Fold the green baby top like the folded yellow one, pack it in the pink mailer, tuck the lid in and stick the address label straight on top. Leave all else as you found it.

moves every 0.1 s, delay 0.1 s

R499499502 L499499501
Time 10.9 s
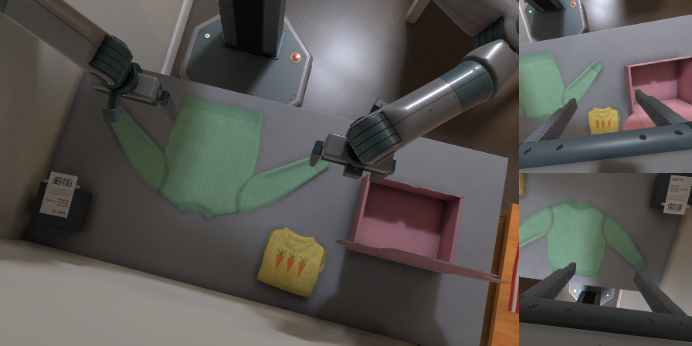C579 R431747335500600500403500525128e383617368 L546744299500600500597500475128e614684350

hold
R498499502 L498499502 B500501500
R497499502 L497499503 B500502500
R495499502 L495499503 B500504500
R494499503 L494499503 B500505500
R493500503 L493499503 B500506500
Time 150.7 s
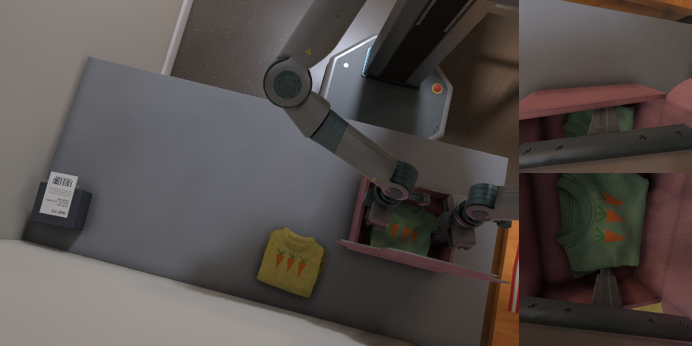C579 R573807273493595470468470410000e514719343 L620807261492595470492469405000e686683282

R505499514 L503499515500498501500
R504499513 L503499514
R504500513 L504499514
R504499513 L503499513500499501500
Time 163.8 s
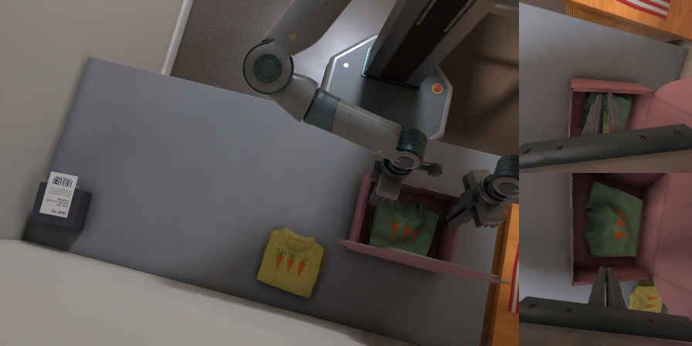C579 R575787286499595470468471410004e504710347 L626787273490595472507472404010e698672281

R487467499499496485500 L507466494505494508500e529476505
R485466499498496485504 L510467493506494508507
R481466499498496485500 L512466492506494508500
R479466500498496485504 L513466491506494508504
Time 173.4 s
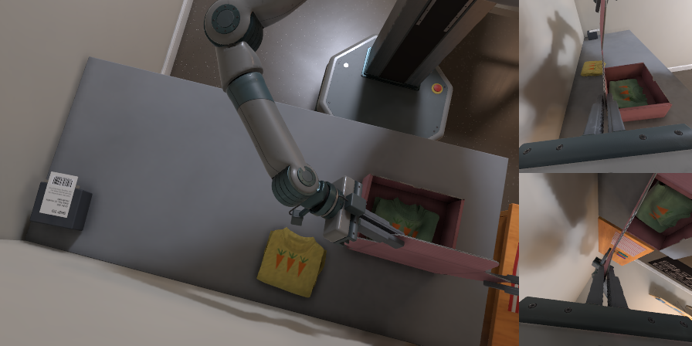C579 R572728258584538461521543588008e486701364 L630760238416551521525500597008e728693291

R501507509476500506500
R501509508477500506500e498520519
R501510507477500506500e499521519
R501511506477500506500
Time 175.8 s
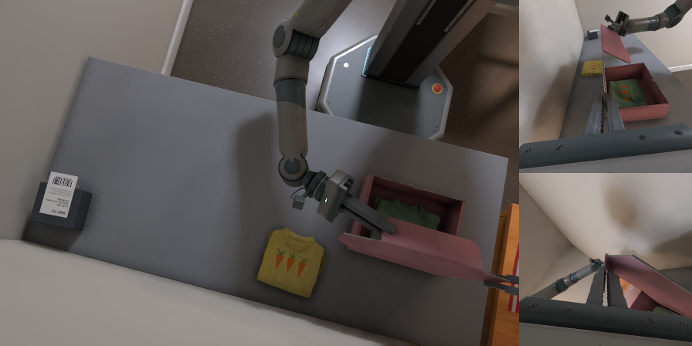C579 R573744263580477444488585448008e521759386 L630760238416551521525500597008e728693291

R499507499
R499505500
hold
hold
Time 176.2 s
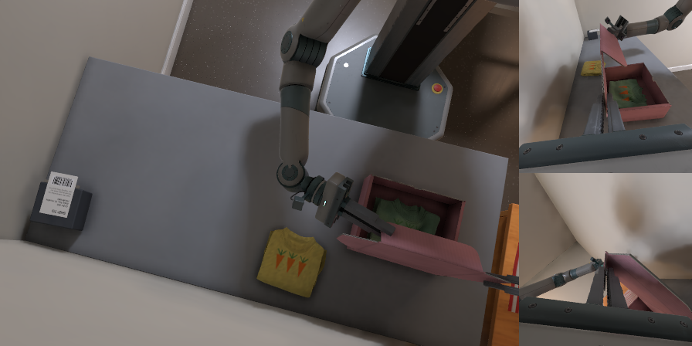C579 R573745262580473446486578440007e526761383 L630760238416551521525500597008e728693291

hold
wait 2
R500502502505500499505
R500500503509500498513
R500499503513499497500
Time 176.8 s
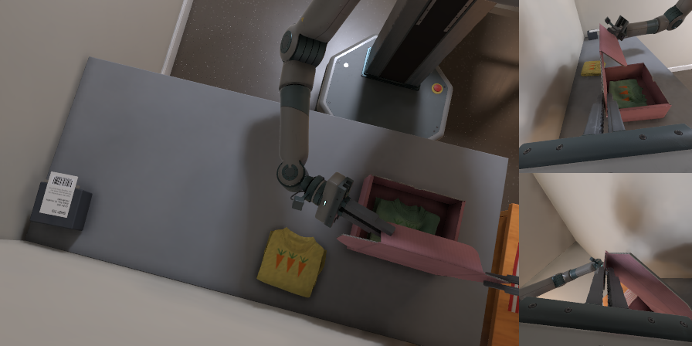C579 R573746262580474445486580441021e526761384 L630760238416551521525500597008e728693291

R500495504514499497508
R500495504514499497500
R500494504514500497507e480490507
R500495504515500496500e479489506
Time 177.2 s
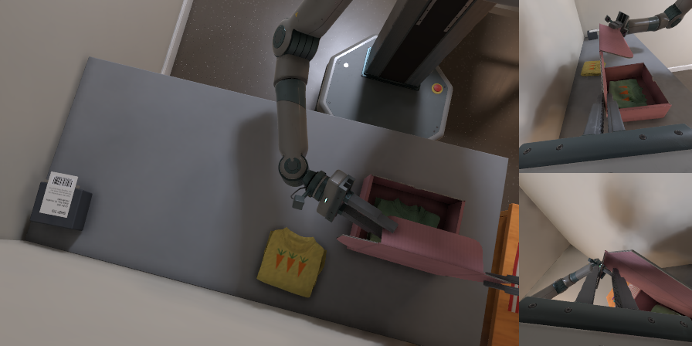C579 R573745263579481442489588455036e521759387 L630760238416551521525500597008e728693291

R500494504514500496504
R500494504513500497500
R500495503510500497500
R500496502
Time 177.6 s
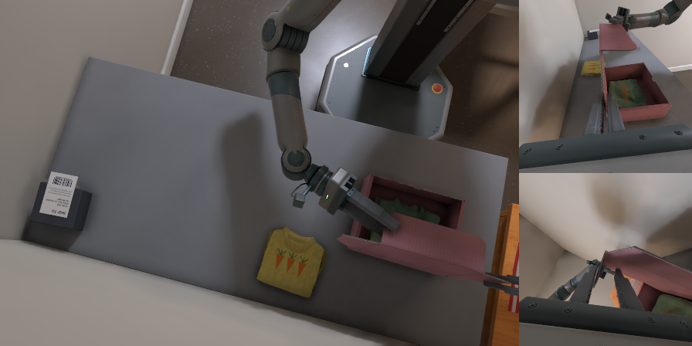C579 R574743264579487439492595470040e514756389 L630760238416551521525500597008e728693291

R500499502503500499500
L500499501
hold
hold
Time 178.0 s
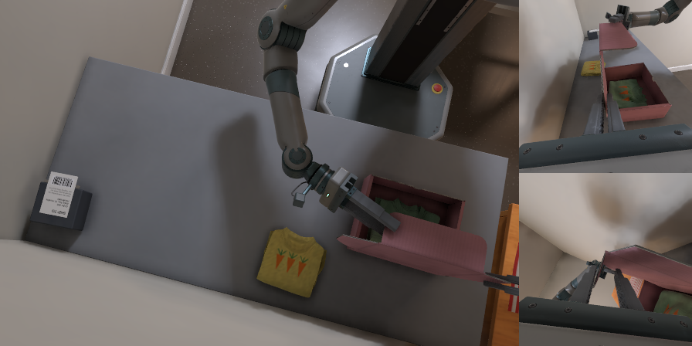C579 R574743264578489439494596474040e512754390 L630760238416551521525500597008e728693291

hold
R500497502504500499506
R500495502509500498512
R500493502513500497500
R500493502515500497506
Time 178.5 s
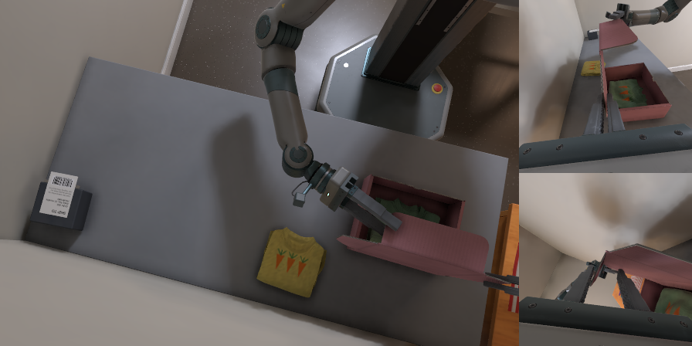C579 R574742264578491438495598479052e510753390 L630760238416551521525500597008e728693291

R500493502515500496500
R500493502514500496500
R500494502513500496500
R501494502512500497500
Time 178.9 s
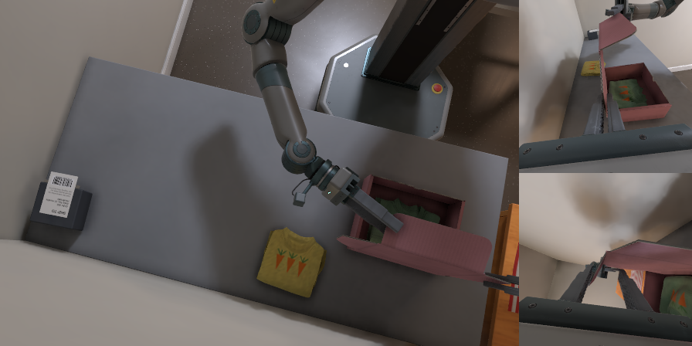C579 R574740264578498437499600496058e503747390 L630760238416551521525500597008e728693291

R500495501
R500497501504500499503
hold
hold
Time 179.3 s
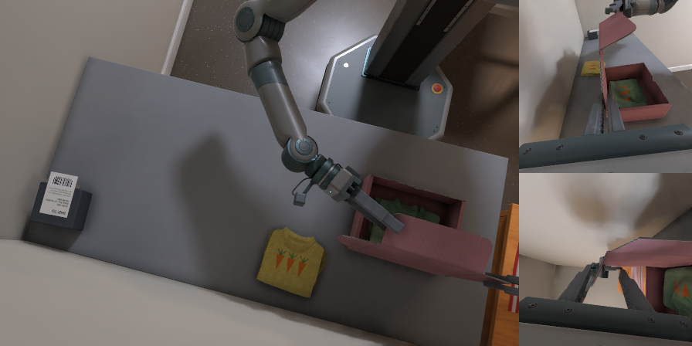C579 R574739264578502437501600505061e498742389 L630760238416551521525500597008e728693291

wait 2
R495498508e495496504
R489498515e492495511
R483498519
R481499519
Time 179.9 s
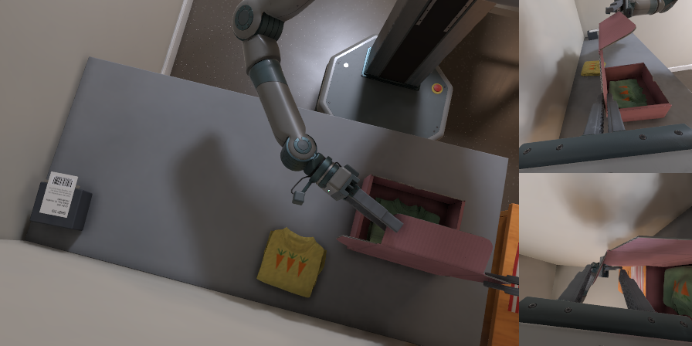C579 R572739266578502437502600505061e497741390 L630760238416551521525500597008e728693291

R480499516
R479499513501500500496
R477500510508500499500
R475502508515500497494
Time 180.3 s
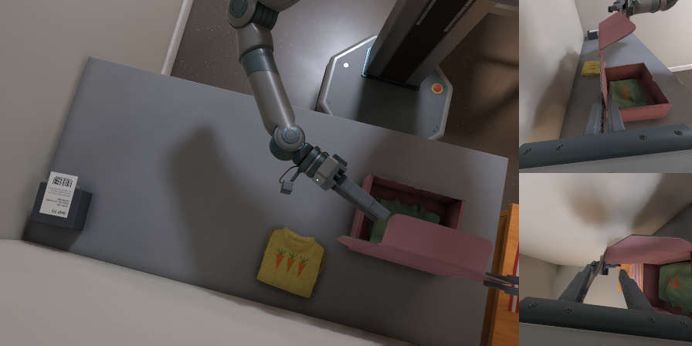C579 R566739271578502437502600506060e494740397 L630760238416551521525500597008e728693291

R471502505521501496500
R469504504523501495497
R467504503524501495500
R468506502524501495497
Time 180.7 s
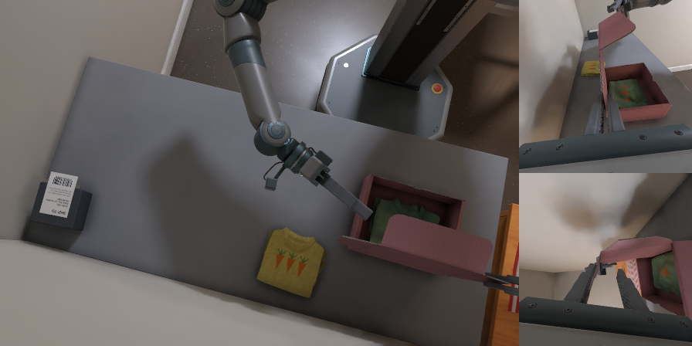C579 R556740273578512438506597525051e486731398 L630760238416551521525500597008e728693291

R469506500524501496500
R473506499524501496497
R479505497524501496500
R485506496524501496500e493476478
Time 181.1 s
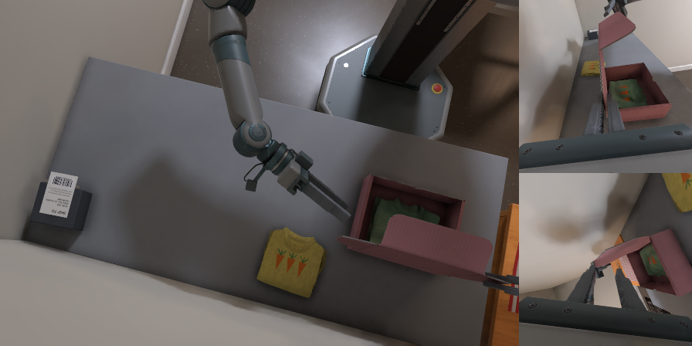C579 R546742273578524442511585551045e480721396 L630760238416551521525500597008e728693291

R491505494524501496500
R494505494523501496495
R497505493523501496500
R498505492523501496500
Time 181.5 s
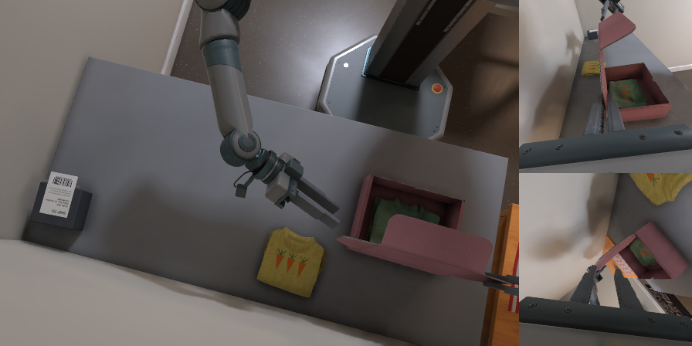C579 R542744271579535450516567572040e478713390 L630760238416551521525500597008e728693291

R499505491523501496500
R500505490522501496495
R500505490522501496500
R501505489522501496500
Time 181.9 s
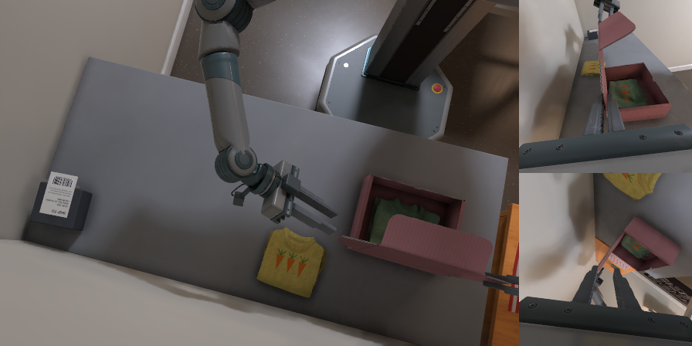C579 R541746268581543460520545587035e480710380 L630760238416551521525500597008e728693291

R501505488522501496500
R502505488523501496495
R503505487523501496500
R504505487521501496500
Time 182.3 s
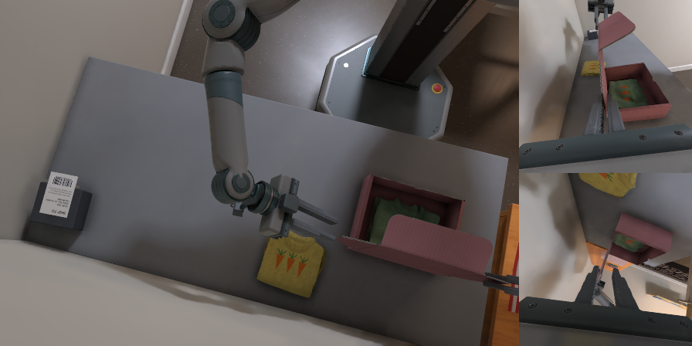C579 R541748264583548471522520595030e485707369 L630760238416551521525500597008e728693291

R504503491515501498500
hold
R501499500
hold
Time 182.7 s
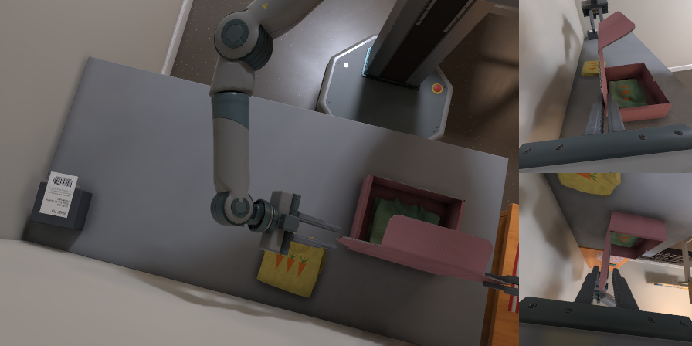C579 R542750260584550480523500597030e491705359 L630761237416551521525500597008e728693291

hold
hold
hold
R506502502500501500496e502500498
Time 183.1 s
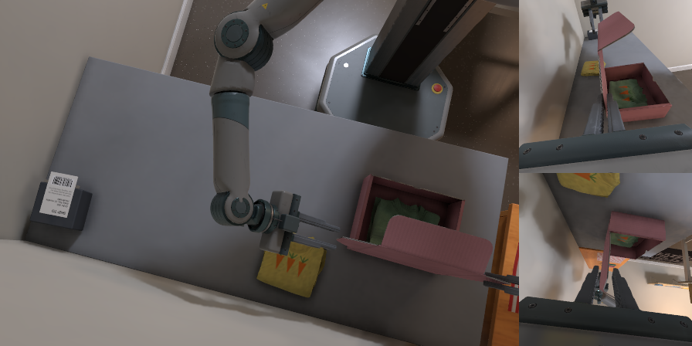C579 R542750260584550480524500597030e491705359 L630760238416551521525500597008e728693291

R511504503500502500492e500501500
R515506503
R517507502500502500495
R519509499
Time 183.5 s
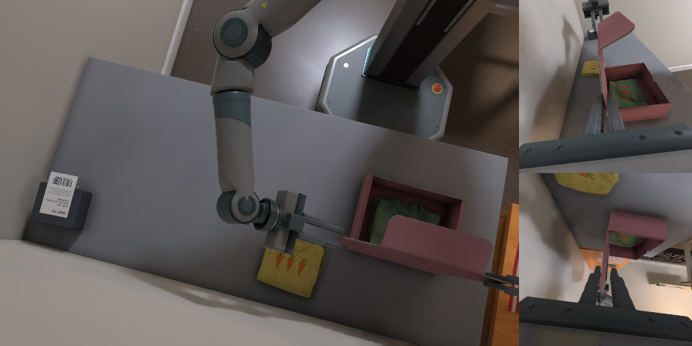C579 R545751260584550479525500597017e490705360 L630760238416551521525500597008e728693291

R520510497500501500495
R519510496
R516508497
R511505499
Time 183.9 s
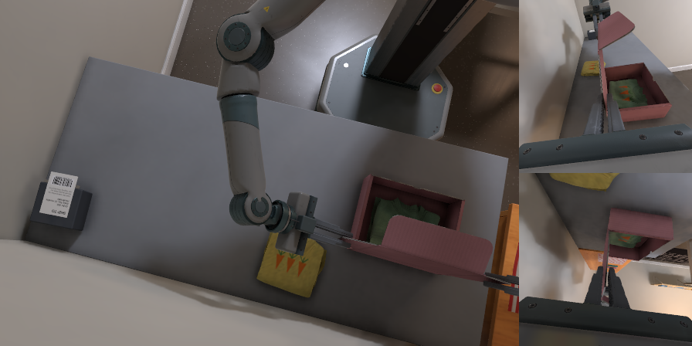C579 R551755259583550478526499597012e492708359 L630760238416551521525500597008e728693291

hold
hold
R500498501500500500497
hold
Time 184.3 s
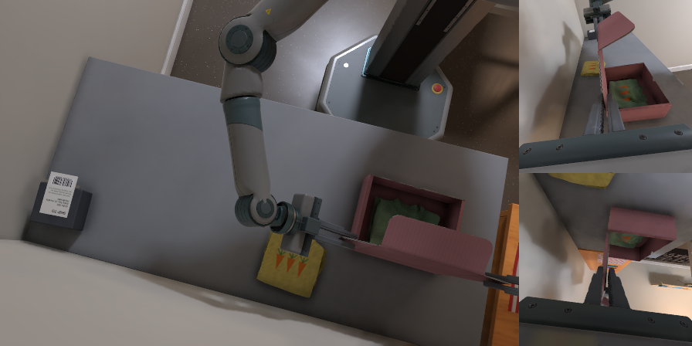C579 R553756258583550478526499597012e493709358 L630760238416551521525500597008e728693291

hold
Re506508498
Re509516499
Re513523500
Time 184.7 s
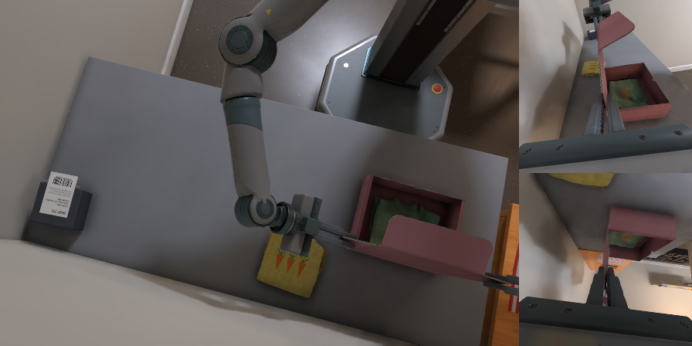C579 R553756258583550478526499597008e493709358 L630760238416551521525500597008e728693291

Re515525499
Re517525498
Re518525498
Re519524497
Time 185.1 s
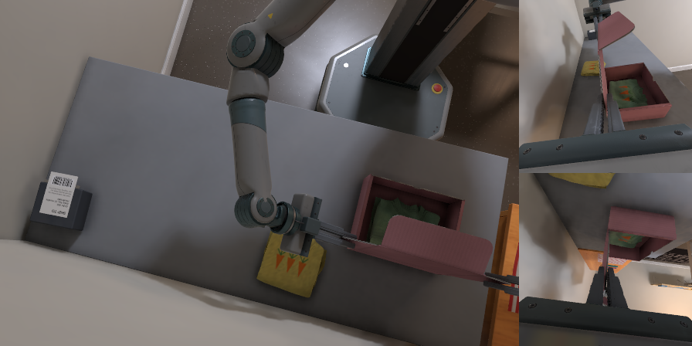C579 R553756258583550478526499597008e496717359 L630760238416551521525500597008e728693291

Re521524496
Re522523495
Re523522494
Re523520493
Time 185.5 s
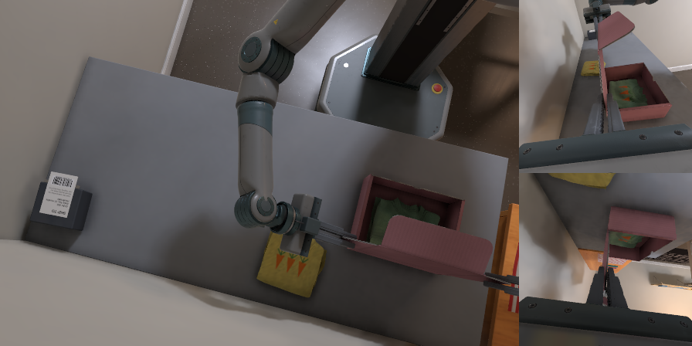C579 R553756258583550478526499597008e502725359 L630760238416551521525500597008e728693291

Re524518492
Re526518491
Re527516490
Re528515489
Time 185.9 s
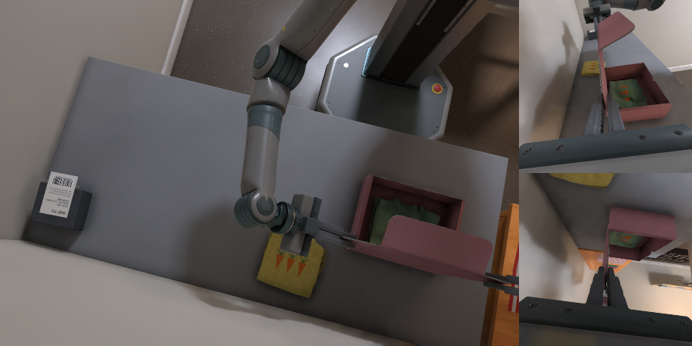C579 R553756258584550478526499597008e509732358 L630760238416551521525500597008e728693291

R501500502500502500500e525516494 L500498501500498500500
R501500504500509500500e517523510 L500496502500493500500
R502500507500516500500e509530527 L500494504500487500500
R503499509499521500500 L500491507500482500500
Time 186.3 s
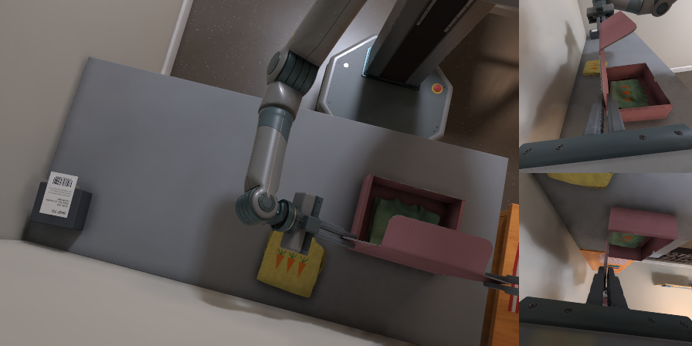C579 R554756259582550474531499595008e517738357 L630760237416551518521500598008e729692291

R504498510499522500500 L501490509500479501500
R504498509499523500500 L501491510500477501500
R504499508500523500500 L500492510500477501500
R505500507500523499500 L498492509500477500500
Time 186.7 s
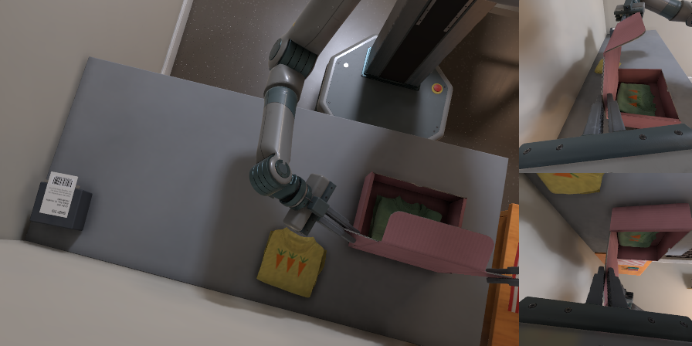C579 R555756261572551453554500584009e519750371 L631758240414551497497500600009e742688297

R506500507500522499500 L497493509500477500500
R507499507500522499500 L496494510500477501500
R508499506500522500500 L495496510500477501500
R509499505499523500500 L495497510500478501500
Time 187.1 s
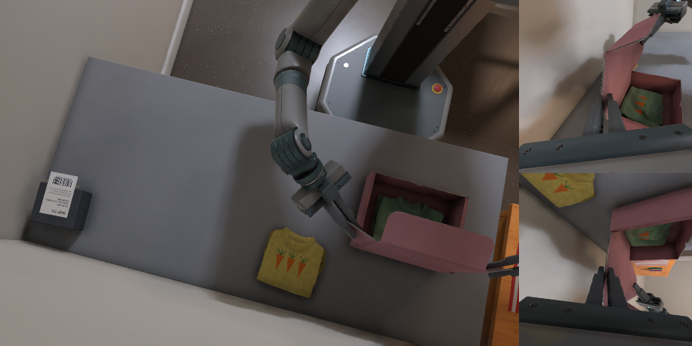C579 R556756264558551436574500567009e523758382 L630756243418551474470500595009e749681300

R510500505499523500500 L495498509500478500500
R509500504499523500500e550525512 L495499508500478500500
R509500504500523500500e565525505 L494500508500477500500e477490486
R509500503500523500500e577524500 L494500507500477500500e478503487
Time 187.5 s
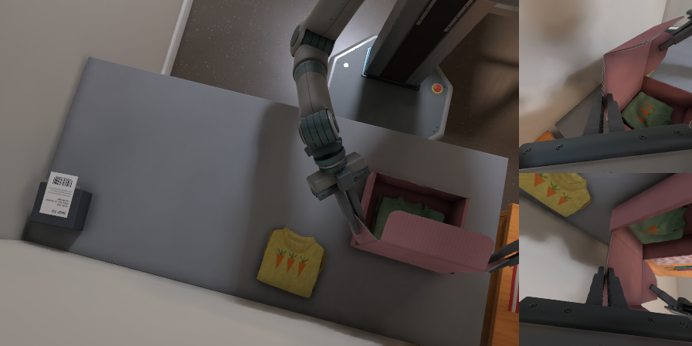C579 R558756265539550423589500545008e533766389 L629756245427550454447500585009e745673297

R510500503500523500500e583519498 L494500507500477500500e477512488
R510500503500523500500e585514497 L493500507500477499500e473515486
R509500502500523500500e580508497 L492500507500477499500e467515484
R509500502501523500500e573503498 L491500507500477499500e461515483
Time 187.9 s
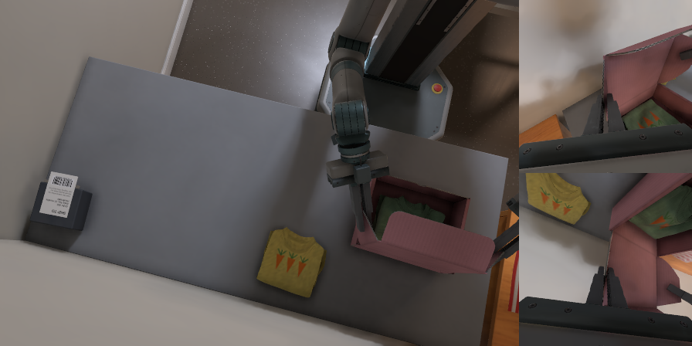C579 R561756266518550415598500520008e559773390 L628756247442550436426500567008e739674294

R508500501501521500500 L491500506500480500500e461513484
R506500501501514501500 L493500505500486500500e473510489
R504500501500507501500
hold
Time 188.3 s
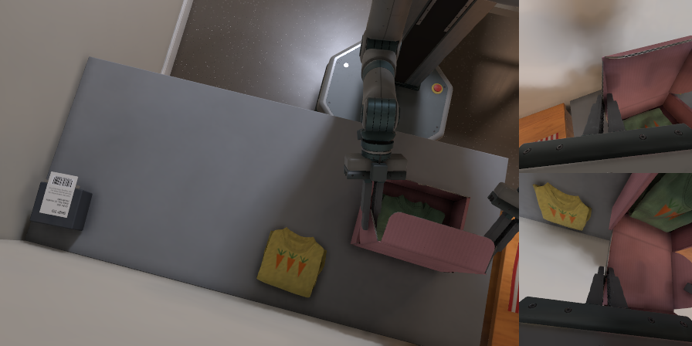C579 R563756266499550414600500499008e580774390 L626756249457550425413500550008e728678289

hold
hold
R504500501500494500509e498499496 L496500503499507500508
R509500502500487500517e496499494 L495500504500513500517
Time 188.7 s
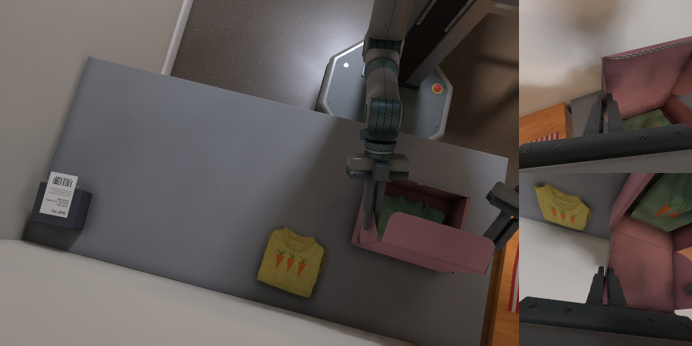C579 R564756266498550414600500498010e582774390 L625756249457550425413500549008e726679288

R512499503500482500500e494498492 L494501506500519500500
R513498504500480500508e492498491 L494500507500520500508
R512498504500480500500e484498491 L494501508500521500500
R512498504500480500508e475499492 L495502508500521500508
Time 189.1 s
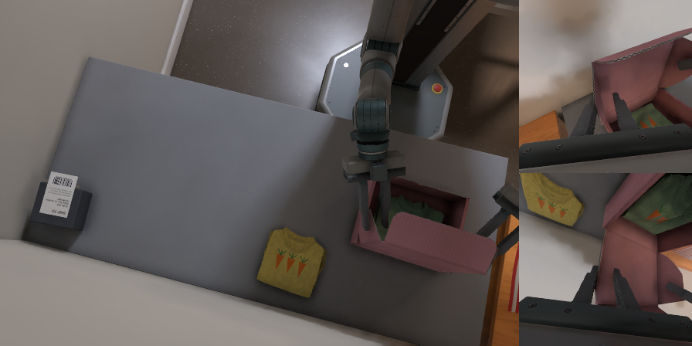C579 R567756267515550415598500517034e580773389 L624757250443550435425500566034e732677291

R513499505500480500500e468499493 L495502509500521500500
R513499505500480499508e466498493 L495502509500521500508
R512499505500480499500 L495502510500521500500
R511499506500480499508 L496501510500521500508
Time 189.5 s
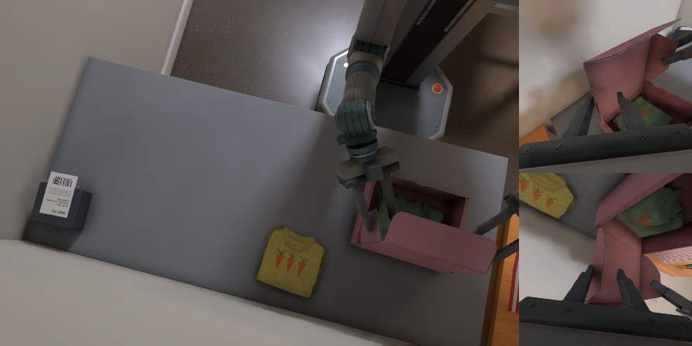C579 R571756268533550420592500538051e571773387 L623757252430550449442501581051e739676294

R509499507500479500500 L497501510501521499500
R506499507500479500504 L499500510501521499504
R503498507500479500500 L500500509501521500500
R501499507500479500500 L501499508500521500500
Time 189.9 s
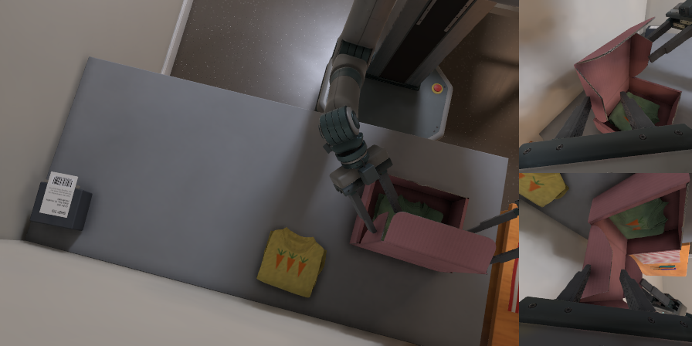C579 R573756270550551430581500558064e561772385 L623758255420550467462500593065e744676297

R500499506500480500500 L502499506500521500500
R498499505500480499500 L503499504500521500500
R496499504500480499500 L503499502500521500500
R495499504500480499500 L504499501500521500500
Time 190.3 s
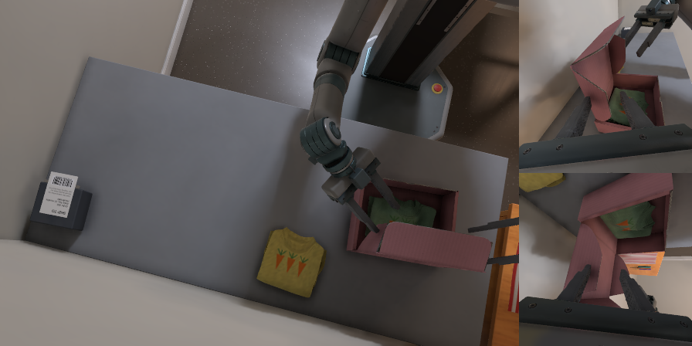C579 R573756272565550443566500575064e550768380 L624758256415550487485500599064e747681299

R495499504500480500500 L504499501500521500500
R495499504500480500500 L504499501500521500500
R495498503500480500500 L504499501500521500500
R495498503500481500500e474478477 L504499501500519500500
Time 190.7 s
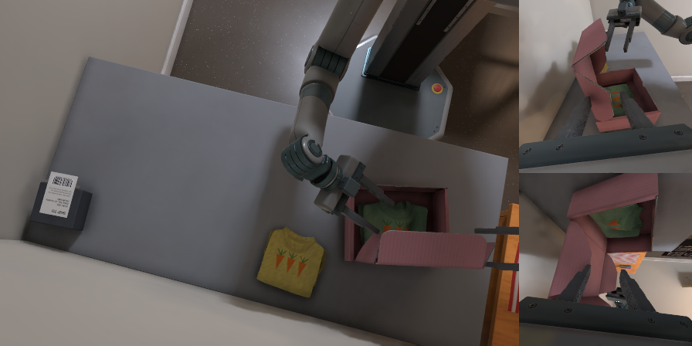C579 R572756273577550460547499588064e542763374 L626758256414551508509500600064e745687299

R496498502500487500500e479483484 L502498501500514500500
hold
R499499502
hold
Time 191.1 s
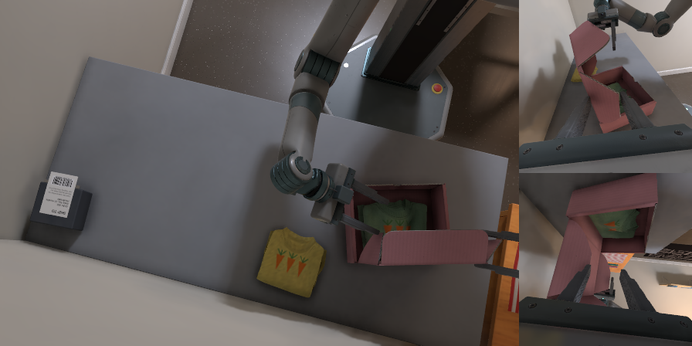C579 R570756273582550471534499594064e535757368 L626758255416550521524500597064e740689296

L500499502
hold
hold
hold
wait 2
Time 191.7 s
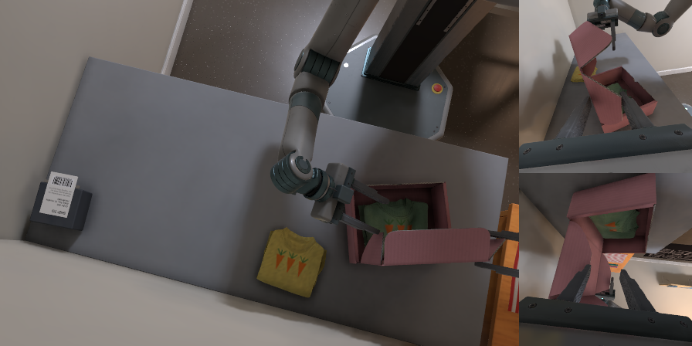C579 R571756273581550471534499594064e535757368 L627758256416551521524500597064e740689296

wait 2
R496498503e493497501
R491498506e487496504
R487497507e481494506
R485496508498499501495e481494506
R486495507494496503500e483494505
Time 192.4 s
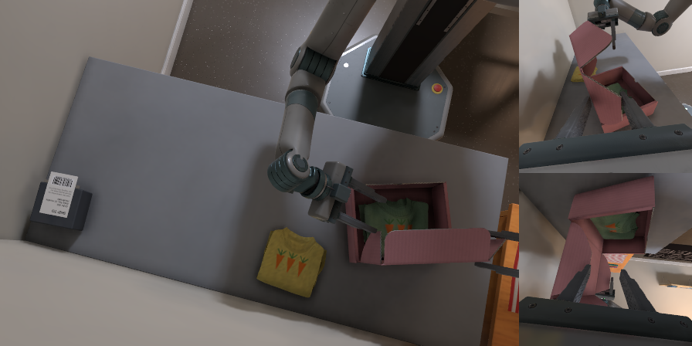C579 R568756274581550471534499594064e531756370 L627758256416550521524500597064e740689296

R486495506488494506496
R487495505484492509500
R486495504483491510495
R485494503483491511500 L502499501500498500500
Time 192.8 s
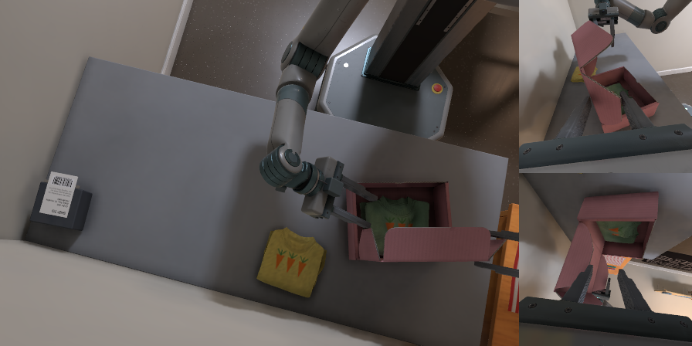C579 R564755276580552470529511595055e526755372 L626758256416550521524500597064e740689296

R484493502483491511495 L503499501500497500500
R485493501483491511500 L504499501500495500500
R486492500483490511495 L504499502500495500500
R487492499483490511500 L504499501500493500500
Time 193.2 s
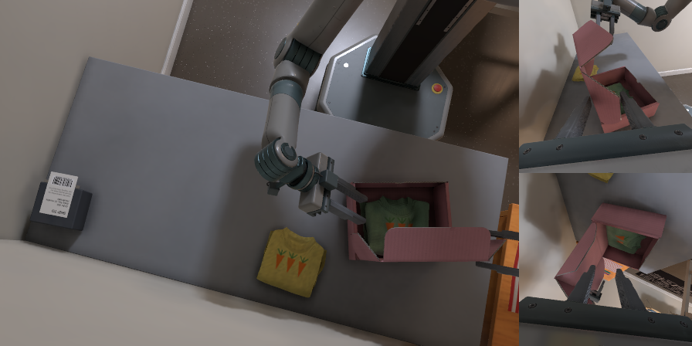C579 R559753276577555467516533593045e522753373 L627758256416550518521500598064e741689297

R487492499484490511495 L504499501500491500500
R489493499484490511500 L504499500500489500500
R490493498484489511495 L503498501500488500500
R493493498484489511500 L502498501500487500500
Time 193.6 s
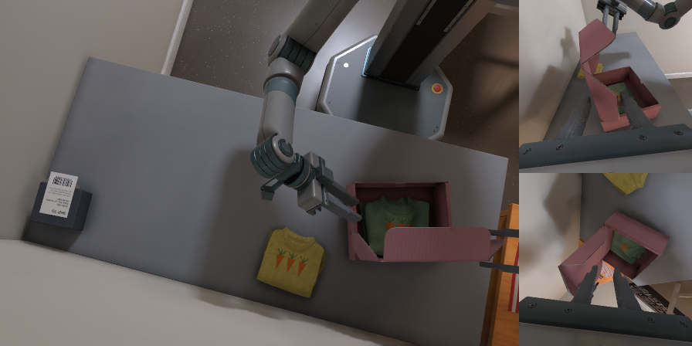C579 R554751275573559465500551586035e518751373 L629758255414550510512500599064e746688299

R494493498485489511500 L502499501500487500500
R495493498485489512500 L502499501500486500500
R495493498485489512500 L502499501499486500497
R495493498485489512500 L502498502499487500500
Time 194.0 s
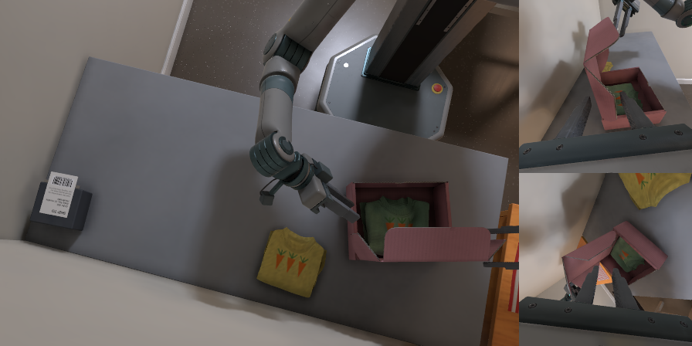C579 R552749274570562464482564574030e515748373 L629758255414551497497500600064e750686302

R496493498486489512500 L502498501500487500497
R496493497486488512500 L502499501500487500500
R496493497486488512500 L502499500500487500497
R497493497486488512500 L502500501500487500500
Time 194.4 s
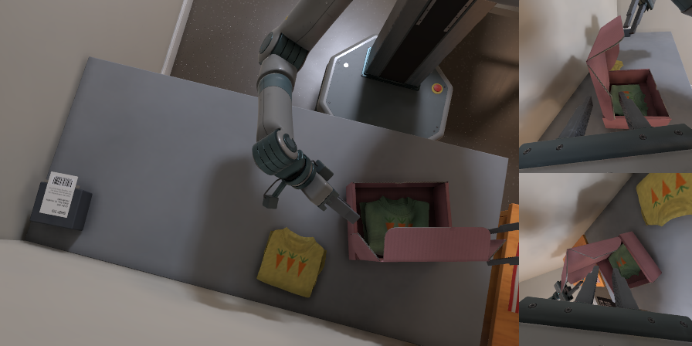C579 R551746273566565462463572559030e512746372 L630758255415550484481500598058e753683303

R497494498486488512500 L502499501500486500497
R498494497486487513500 L501498502500486500500
R498495497487487513500 L502498501500486500497
R498495497487487513500 L502499501500487500500e492492494
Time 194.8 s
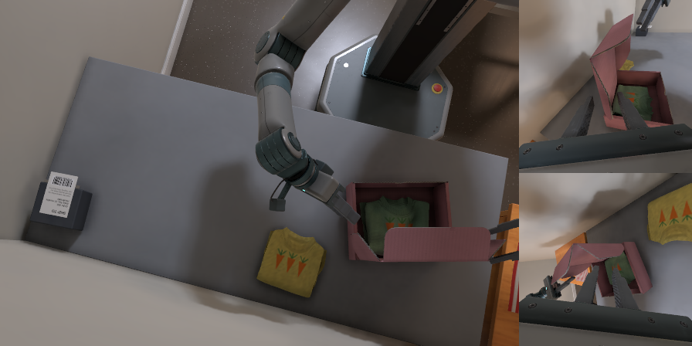C579 R550745272562568460446574541030e510743371 L631758255419550470466500594052e752678302

R498496497488487512500 L502500501500487500497
R499496497488487513500 L501499501501487498500
R499496497488487513500 L501499501502487495496e482483487
R499496497488487513500 L501499501503486493500
